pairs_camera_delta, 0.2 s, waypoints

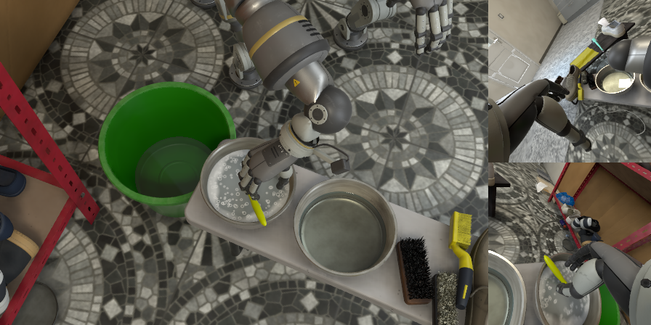R 41 47 1017, -1 49 87, -93 31 -19, 34, tips 13 16 105, 18 62 106, 4 62 106, -10 61 102, -24 63 92. L 250 -211 890, 1 43 90, -39 -83 40, 81, tips 13 10 103, 18 -89 104, 3 -89 105, -11 -90 102, -24 -88 86. Camera 1052, -1 -43 -90

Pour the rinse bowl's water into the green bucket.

R: position x=+26 y=-4 z=+1 rotation rx=-1.7 ry=-5.7 rz=-6.4 grip=+1 thumb thumb_x=+0 thumb_y=+0 thumb_z=+0 index index_x=+0 index_y=+1 index_z=-1 middle middle_x=+0 middle_y=+0 middle_z=+0 ring ring_x=+0 ring_y=+2 ring_z=+0 little little_x=+1 little_y=+2 little_z=-1 | L: position x=+0 y=+0 z=+0
